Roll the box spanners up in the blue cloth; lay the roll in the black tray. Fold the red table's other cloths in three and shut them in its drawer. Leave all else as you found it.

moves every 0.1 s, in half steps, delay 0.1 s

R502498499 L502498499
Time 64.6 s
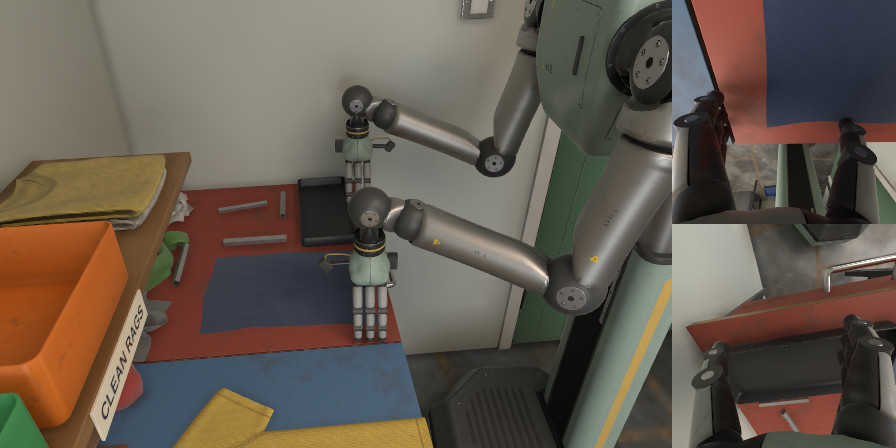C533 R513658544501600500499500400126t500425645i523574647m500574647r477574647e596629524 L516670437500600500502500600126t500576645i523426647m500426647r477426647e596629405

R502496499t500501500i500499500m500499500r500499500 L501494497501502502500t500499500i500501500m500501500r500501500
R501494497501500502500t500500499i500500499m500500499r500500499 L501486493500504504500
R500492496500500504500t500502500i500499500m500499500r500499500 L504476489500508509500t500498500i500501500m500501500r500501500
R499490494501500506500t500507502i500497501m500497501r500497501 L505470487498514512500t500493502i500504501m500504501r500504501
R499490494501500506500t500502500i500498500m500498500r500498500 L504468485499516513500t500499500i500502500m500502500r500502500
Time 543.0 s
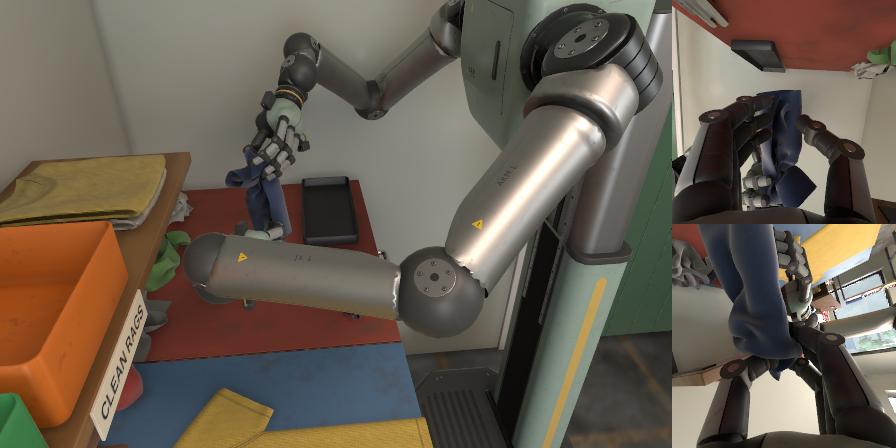C533 R467597451473547416588477459000t500497641i523500644m500513648r477501643e524604559 L465629441508535593400500509026t500523644i523478646m500479646r477479646e530588354

R519500500 L519500500i500501500m500501500r500501500
R517500501 L515500501t500492497i500504499m500504499r500504499
R513500500 L513500502t500498500i500502500m500502500r500501500
R509498501 Lt500497500m500501500r500501500
R504498501 L504498501t500493498i500504499m500504499r500504499
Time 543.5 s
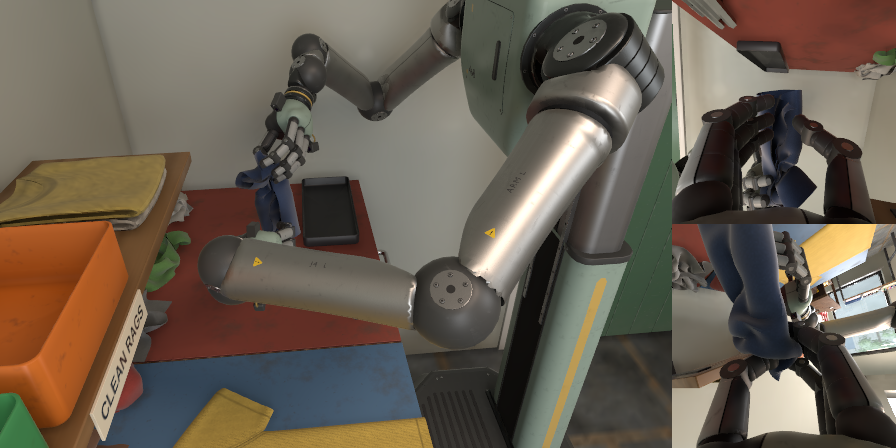C533 R472598451473547416588477459000t500497641i523500644m500513648r477501643e526605560 L470630442508535593400500509019t500518644i523481646m500482646r477481646e534590352

Lt500502501i500499501m500499501r500499501
Lt500496499i500502500m500502500r500502500
Lt500504502i500499501m500499501r500499501
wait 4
L505498503
L506496506
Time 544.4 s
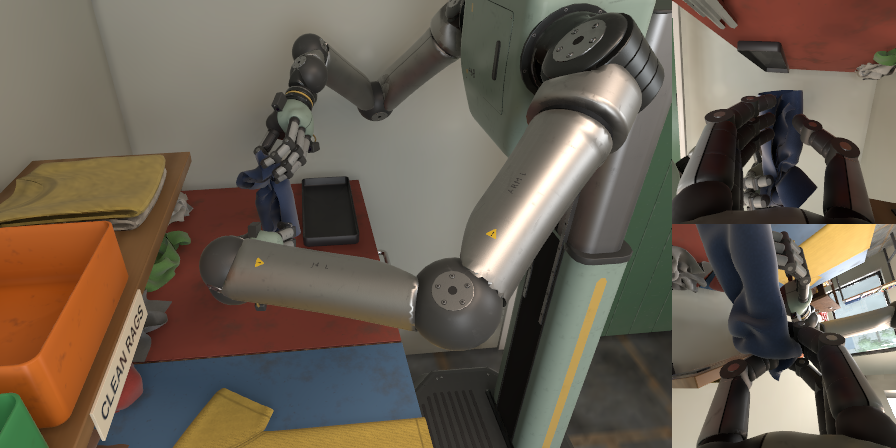C533 R472598451473547416588477459000t500497641i523500644m500513648r477501643e526605560 L470630442508535593400500509019t500519645i523482647m500482647r477482647e534590352

L509496510
L510496511
L512496511
L513494513
L513496513500502500500
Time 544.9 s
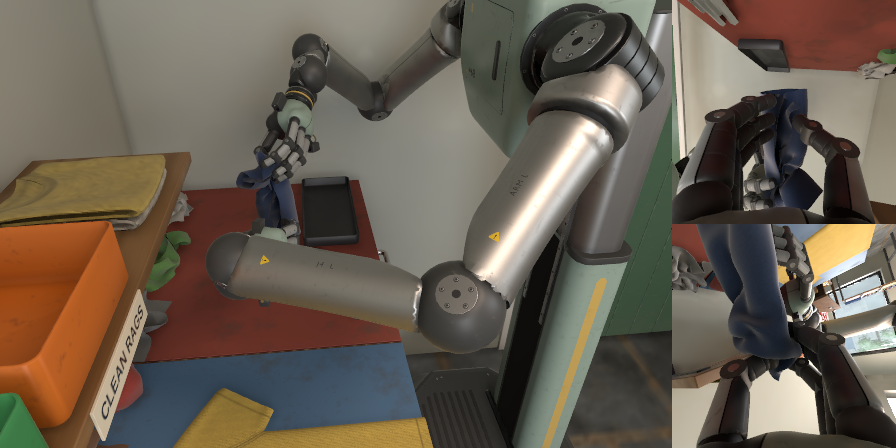C533 R472598451473547416588477459000t500497641i523500644m500513648r477501643e526605560 L471629444508535593400500509019t500519645i523482647m500482647r477482647e535591351

L511496513502502499500
L511496515
L511496515
L509498514
L505502515
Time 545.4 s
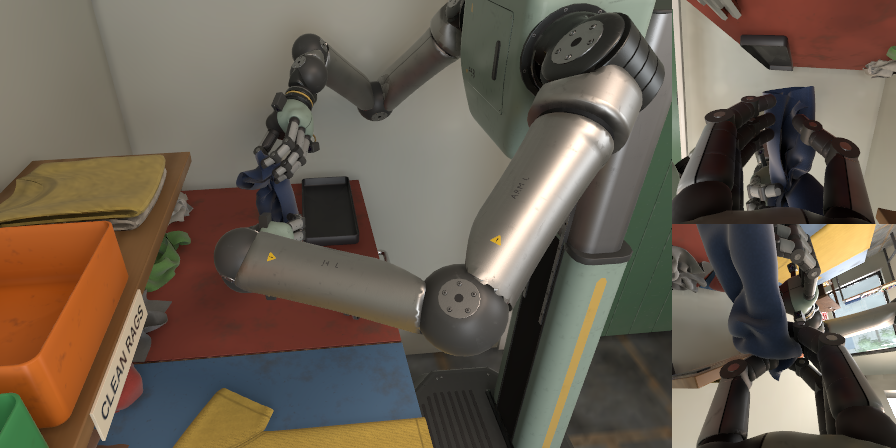C533 R472598451473547416588477459000t500497641i523500644m500513648r477501643e526605560 L474628448509534594400500510019t500519645i523482647m500482647r477482647e536592352

L505504515
L505504515
L503504516
L503504514
L504502511
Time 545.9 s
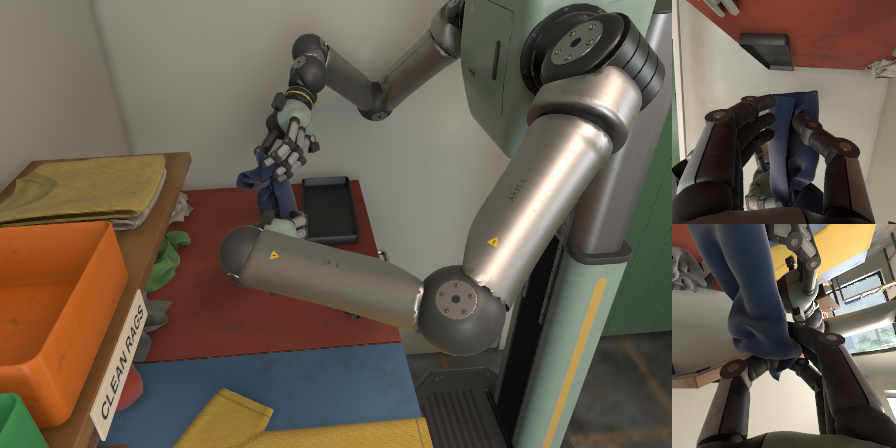C533 R472598451473547416588477459000t500497641i523500644m500513648r477501643e526605560 L475630451509534594400500510019t500519645i523482647m500482647r477482647e536594354

L503500509
hold
L503500501
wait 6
L504498499
hold
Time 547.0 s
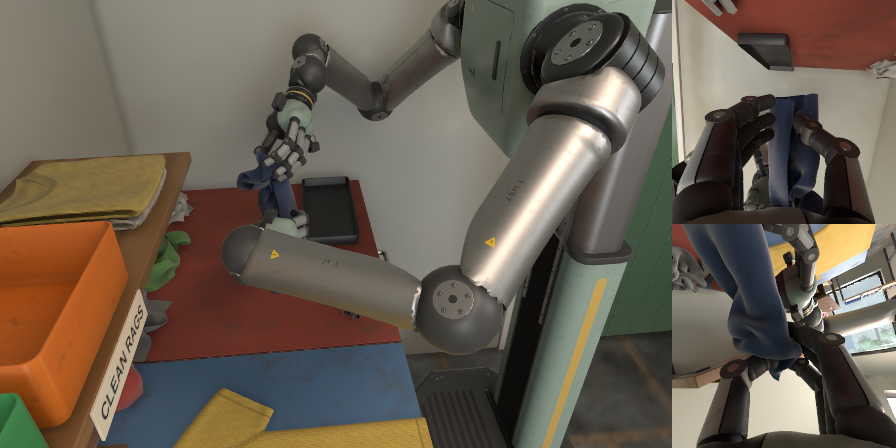C533 R472598451473547416588477459000t500497641i523500644m500513648r477501643e526605560 L475630453509534594400500510019t500519645i523482647m500482647r477482647e536594354

hold
L503498501
hold
L502498506
L503500508i500501500r500501500
L503502508
L504502505t500498500i500502500m500502500
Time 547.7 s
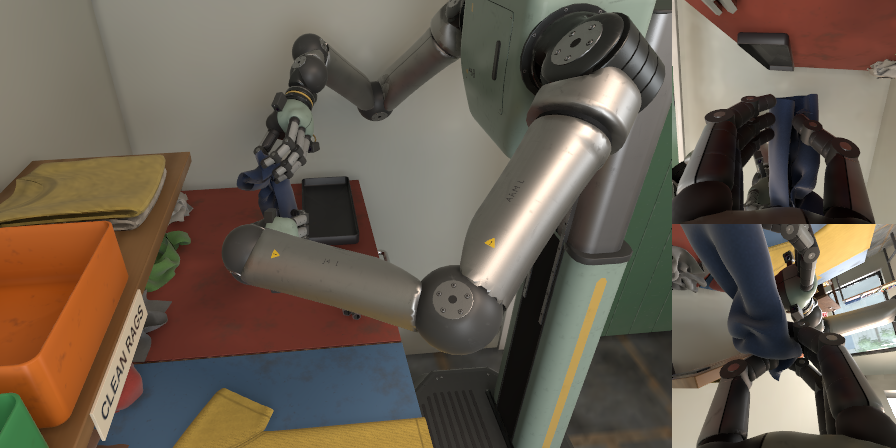C533 R472598451473547416588477459000t500497641i523500644m500513648r477501643e526605560 L475630454509534594400500510019t500519645i523482647m500482647r477482647e535595355

L504500505t500497499m500501500r500501500
Lt500492497i500504499m500504499r500503499
Lt500488495i500506498m500506498r500506498
Lt500489496i500506498m500506498r500506498
Lt500492497m500505499r500505499
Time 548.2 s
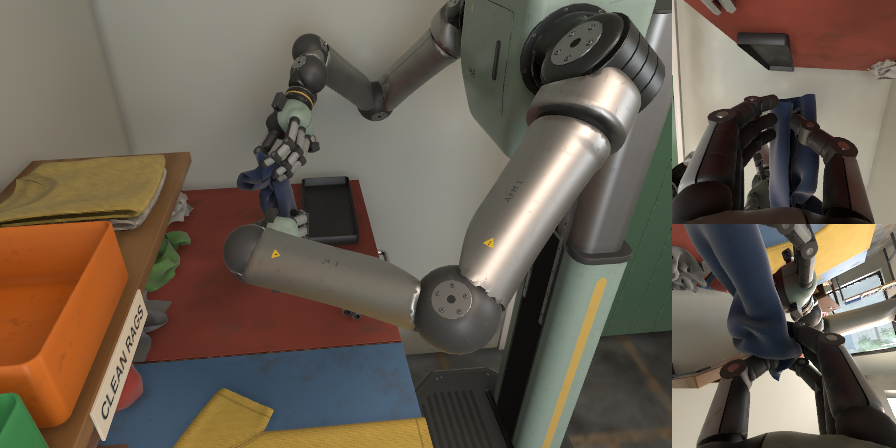C533 R472598451473547416588477459000t500497641i523500644m500513648r477501643e526605560 L475631455509534594400500510010t500513643i523486646m500486646r477485646e535595355

L501498502t500495498i500503499r500504499
Lt500496499i500503499m500503499
Lm500503499
Li500502500r500502500
Lt500496499m500504499
Li500501500r500502500
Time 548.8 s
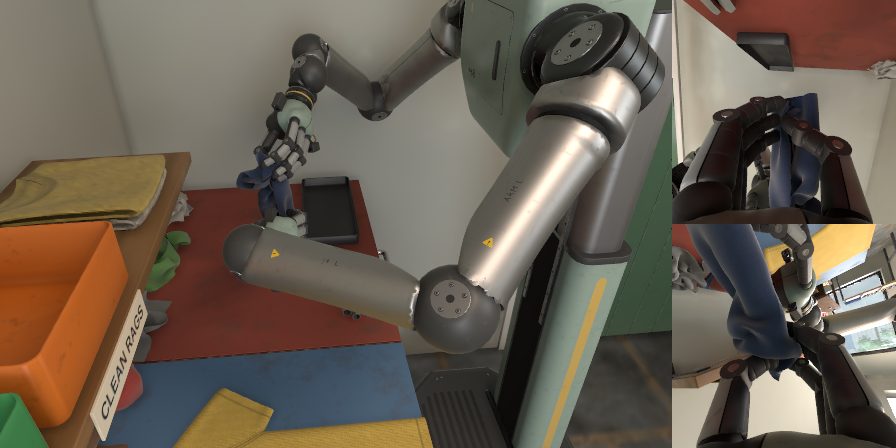C533 R472598451473547416588477459000t500497641i523500644m500513648r477501643e526605560 L475631455509534594400500510000t500506641i523492644m500489645r477492644e535595355

L500498500i500502500m500505499r500502500
Lt500496499
Lr500502500
Lt500495498i500501500m500506498
Li500502500r500502500
Lt500495498m500507498
hold
Lt500494498
L503500501i500501500r500501500
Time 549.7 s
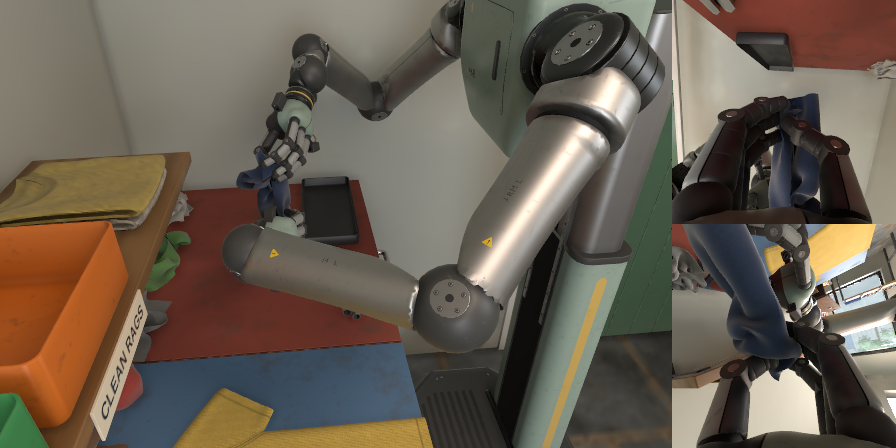C533 R472598451473547416588477459000t500497641i523500644m500513648r477501643e526605560 L475631455509534594400500510000t500505642i523496644m500489646r477495645e535595356

Lm500508498
Lt500494497r500502499
Li500501500m500509497
Lt500493497
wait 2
L506496498t500491495i500502499m500510496r500502499
L509494497500498500500t500490495i500503499m500511496r500503499
L513494496500494500500r500503499
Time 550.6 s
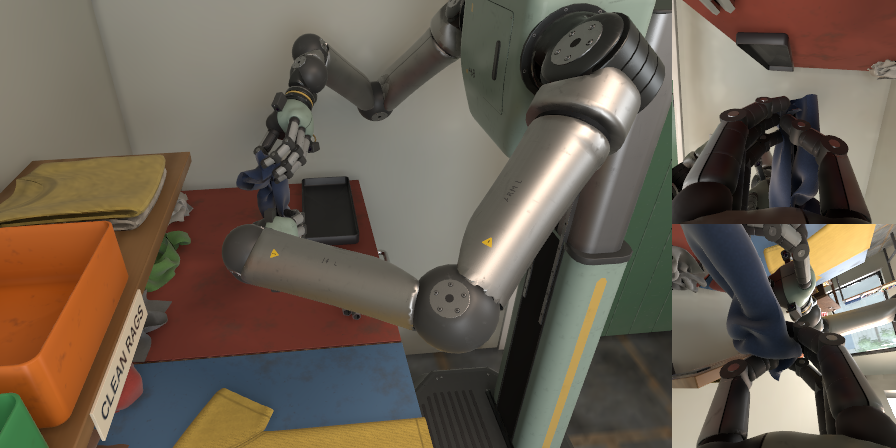C533 R472598451473547416588477459000t500497641i523500644m500513648r477501643e526605560 L475631455509534594400500510000t500504642i523497644m500488647r477496644e535595355

L518494496500492500500
L517494494500492500500t500490495m500512496r500502500
L519494494500492500500
L518494492501492502500t500489495
L519494494500492500500i500501500
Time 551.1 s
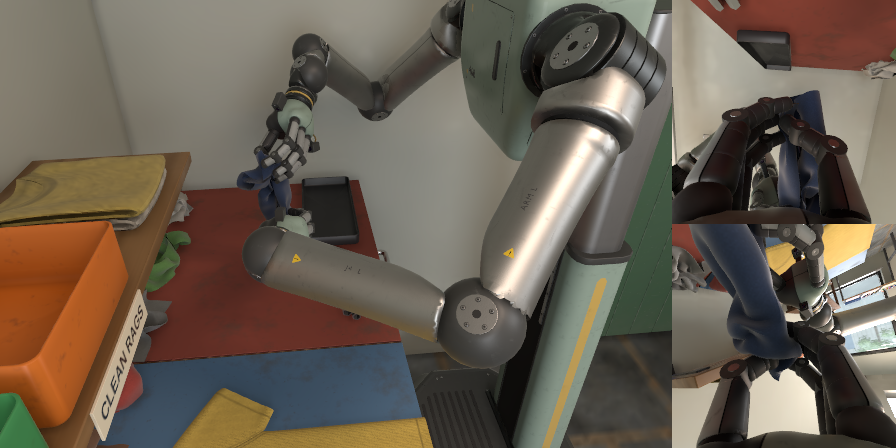C533 R472598451473547416588477459000t500497641i523500644m500513648r477501643e526605560 L479629453503534594400500503000t500504642i523500643m500488647r477499643e542597351

L520492496500490500500
L520492496500490500500t500489494m500514495r500501500
L520490496500490500500i500501500r500502500
L518490496501488502500
L518492498500488500500
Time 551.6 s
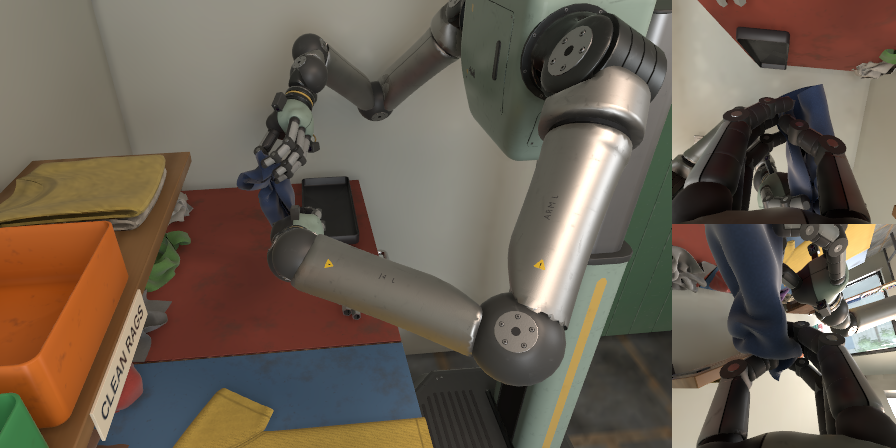C533 R472598451474547416588477459000t500497641i523500644m500513648r477501643e526605560 L483628452495535594400500494000t500503643i523501643m500487648r477500643e551598346

L518490498500488500500t500489494i500501500
L518490498500488500500m500515495
L516492499500488500500
L515492499503492501500
L510492499503494501500
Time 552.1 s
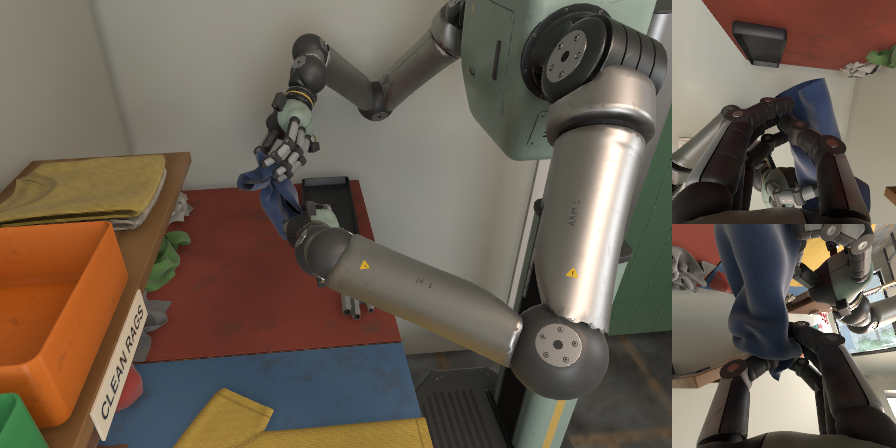C533 R472598451473547416588477459000t500497641i523500644m500513648r477501643e526605560 L487625451484535592401500483000t500503643i523502643m500488648r477501643e560599342

L506496500t500488494
hold
hold
Li500501500
Lm500516494r500501499
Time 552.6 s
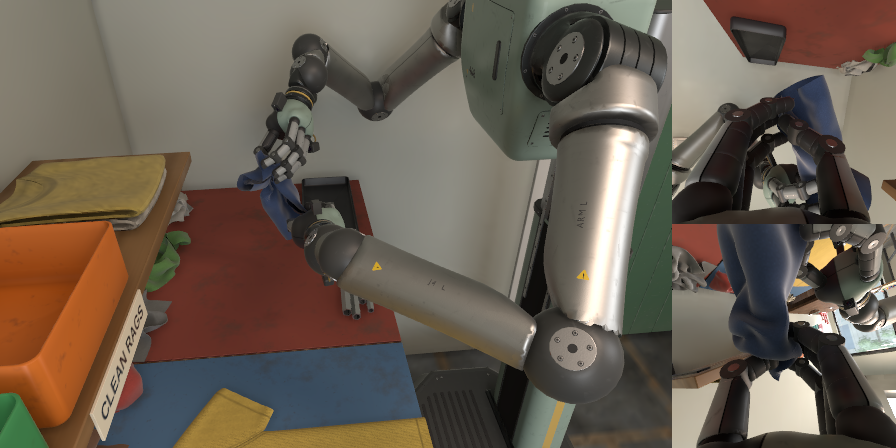C533 R472598451473547416588477459000t500497641i523500644m500513648r477501643e526605560 L488625451481534592402500480000t500502643i523502643m500487648r477502643e563599341

Rt500508496r500499500
Rt500503499i500503500m500490496r500503501
Rt500495502i500508502m500495498r500508503
Rt500491504i500510503m500497499r500510503
Rt500490503m500497498
Rt500492502
Ri500503500m500501499r500503500
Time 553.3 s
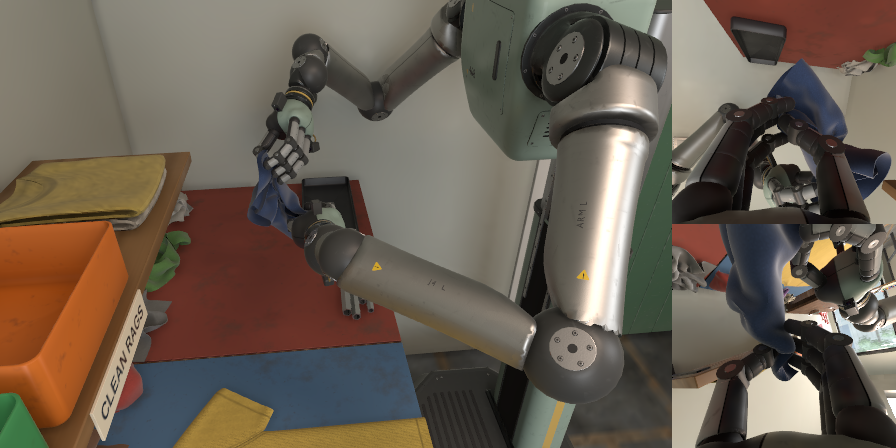C533 R472598451473547416588477459005t500488645i523510647m500511647r477510646e526605560 L488625451482534592402500480000t500502643i523502643m500487648r477502643e563599341

Rt500497500i500504500m500503500r500503500
Rr500503500
hold
Rt500498500i500502500m500503500r500503500
Rt500497500i500503500m500504500r500503500
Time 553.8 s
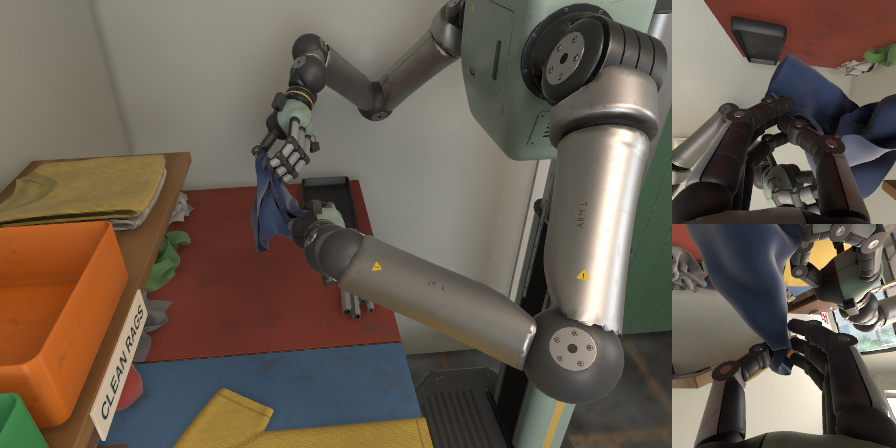C533 R472598451473547416588477459011t500485645i523514647m500514647r477514646e526605560 L488625451482534592402500480000t500502643i523502643m500487648r477502643e563599341

Rt500497500m500503500r500503500
hold
Rt500498500i500502500m500502500r500502500
Rt500496500i500504500m500503500r500503500
Rt500497500i500503500
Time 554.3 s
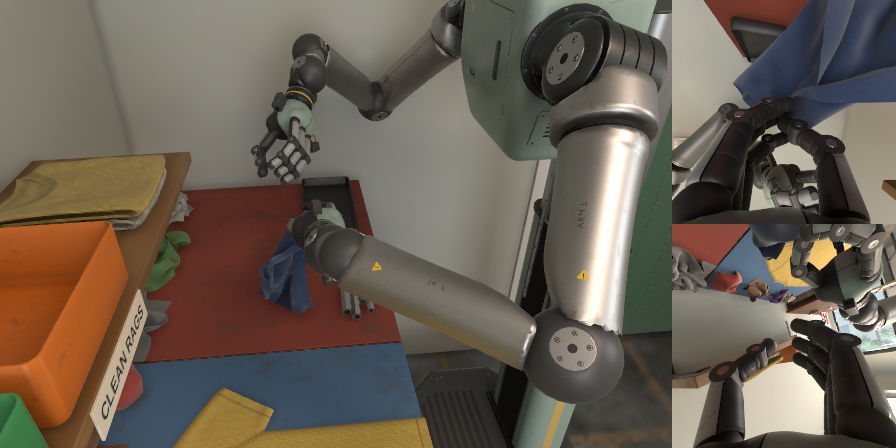C533 R472598451473547416588477459019t500481645i523517647m500518647r477518646e526605560 L488625451482534592402500480000t500502643i523502643m500487648r477502643e563599341

hold
Rt500498500i500502500m500502500r500502500
Rt500496500i500503500m500503500r500504500 L502498499
Rt500497500i500503500m500503500r500503500
hold
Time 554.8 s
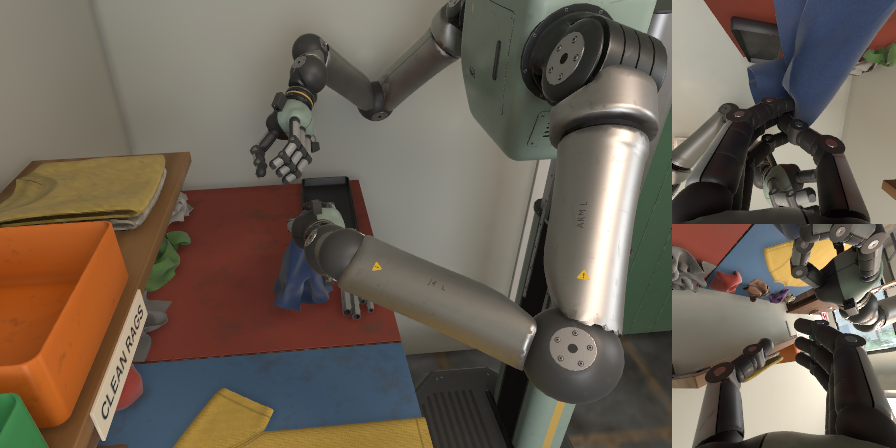C533 R472598451473547416588477459026t500477645i523521647m500521647r477521647e526605560 L488625451482534592402500480000t500502643i523502643m500487648r477502643e563599341

hold
hold
Rt500497500i500502500m500502500r500502500
Ri500503500m500503500r500503500
Rt500497500
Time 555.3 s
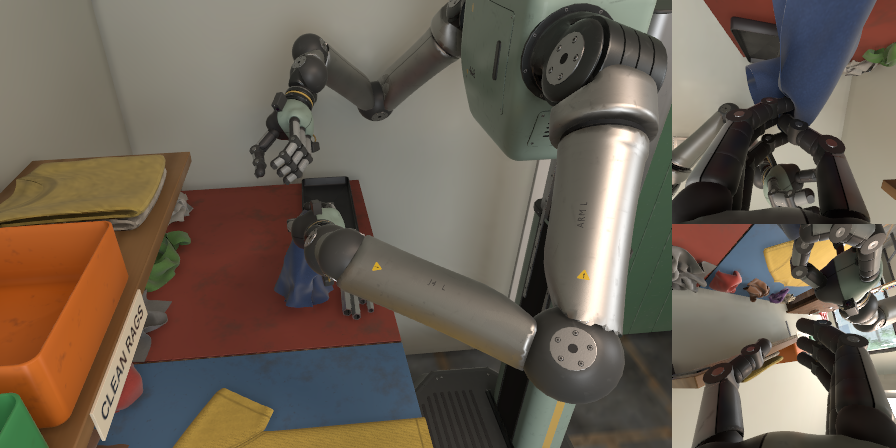C533 R472598451473547416588477459030t500475645i523523647m500523647r477523647e526605560 L488625451482534592402500480000t500502643i523502643m500487648r477502643e563599341

hold
Rt500498500i500502500m500502500r500502500
Rt500497500i500503500m500503500r500504500
Rt500497500i500503500m500503500r500503500
hold
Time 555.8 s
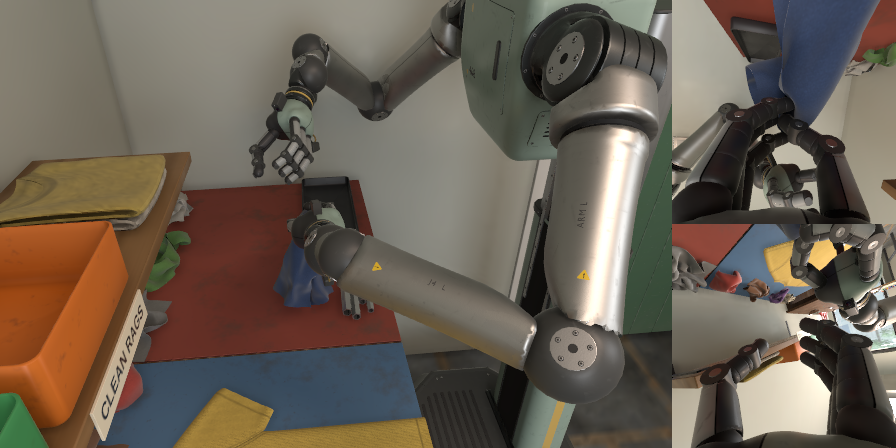C533 R472598451473547416588477459037t500472645i523527647m500527647r477527647e526605560 L488625451482534592402500480000t500502643i523502643m500487648r477502643e563599341

hold
hold
Rt500498500i500502500m500502500r500502500
Rt500497500i500503500m500503500r500503500
hold
hold
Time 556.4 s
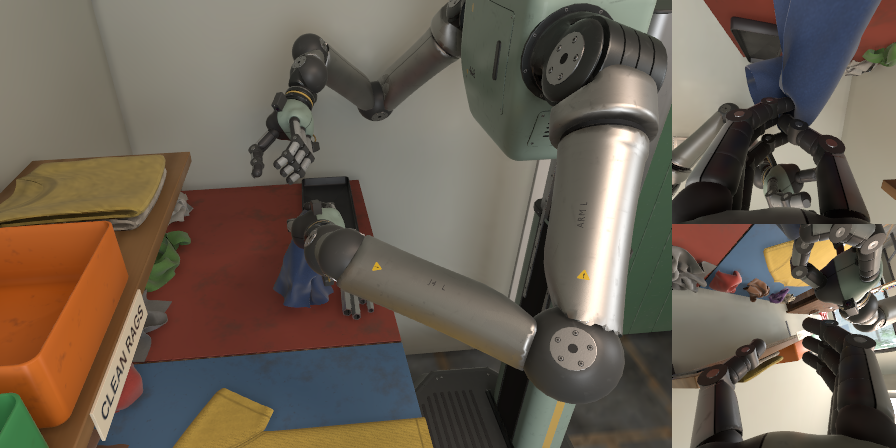C533 R472598451473547416588477459043t500469645i523530647m500530647r477530647e526605560 L488625451482534592402500480000t500502643i523502643m500487648r477502643e563599341

hold
hold
R501496502t500498500i500502500m500502500r500502500
R499494503503502503500t500496500i500503500m500503500r500503500
R497492505506504506500t500498500i500502500m500502500r500502500
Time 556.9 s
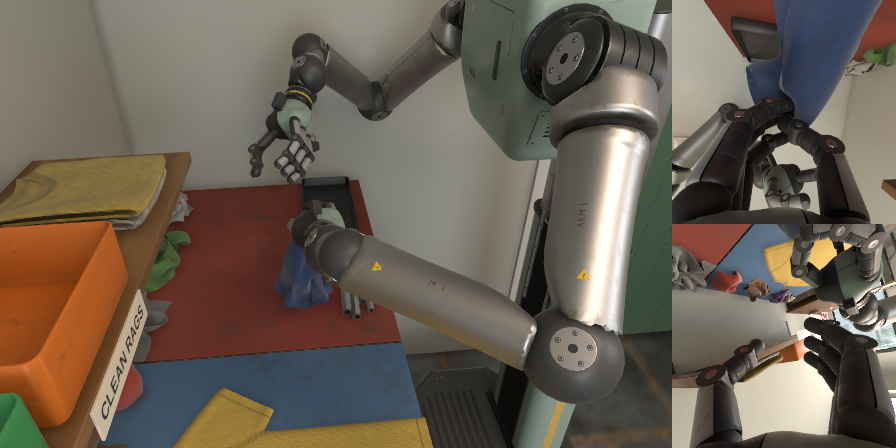C533 R471597451473547416588477459047t500467645i523532647m500532647r477532647e526605560 L488625451482534592402500480000t500502643i523502643m500487648r477502643e563599341

R496490506508506510500t500495500i500505500m500505500r500505500
R491486505511508513500t500498500i500502500m500502500r500502500e481480506
R491484505513508515500t500495500i500505500m500505500r500505500 L502498499
R490484508513508515500t500498500i500501500m500501500r500501500
R490486508511508513500t500495500i500504500m500505500r500505500e478470511
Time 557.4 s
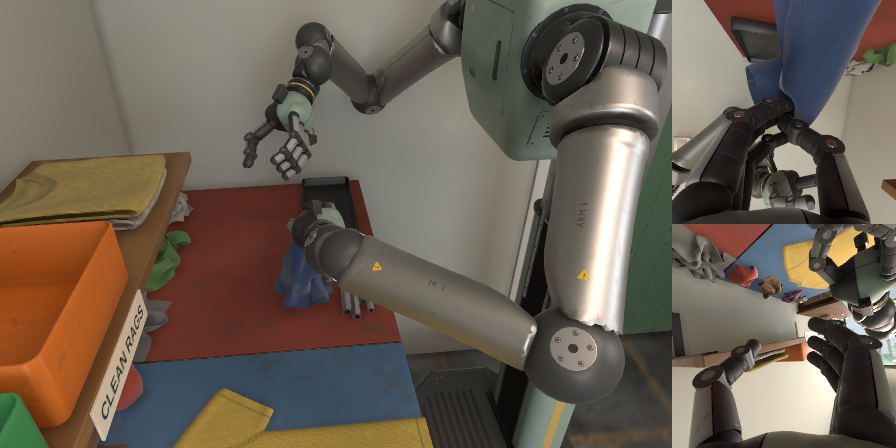C533 R469595452463552423587492452056t500463645i523536647m500536647r477536647e522601561 L488625451482534592402500480000t500502643i523502643m500487648r477502643e563599341

R494486506508506512500t500493500i500506500m500506500r500506500e480466517
Rm500506500r500506500e489480510 L503498501498500501500
R501496502
R503498501500500500500
hold
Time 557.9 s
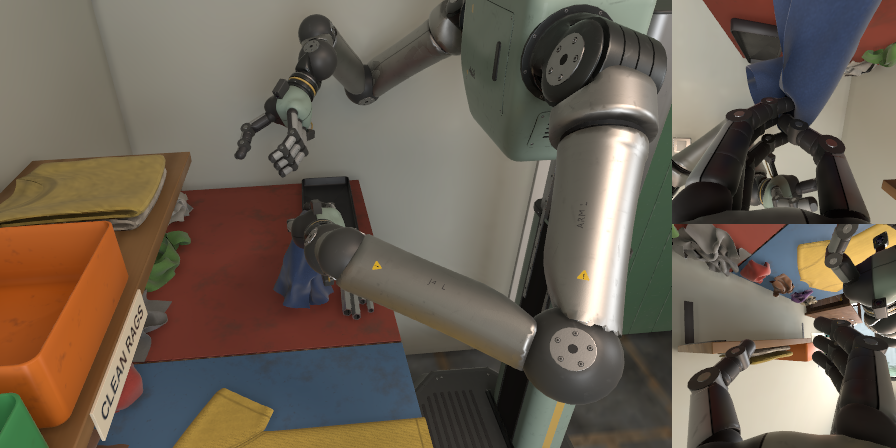C533 R467593453457553427586500449069t500456645i523542647m500542647r477542647e518595564 L488625451481535592402500480000t500502643i523502643m500487648r477502643e563599341

hold
Ri500501500
hold
R503500501
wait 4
R504500499
R504502494498498501500
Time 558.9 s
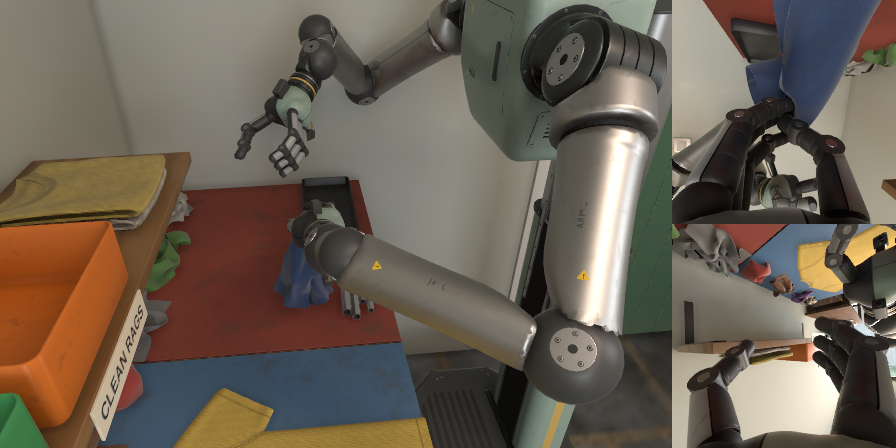C533 R467593453457553427586500449069t500456645i523543647m500542647r477542647e519595564 L488625451481535592402500480000t500502643i523502643m500487648r477502643e563599341

R508506491494498502500
R507508489492498501500e527534491
R507512489490498501500e535542486
R506514487487498504500e542546488
R505518490485500505500e551552489
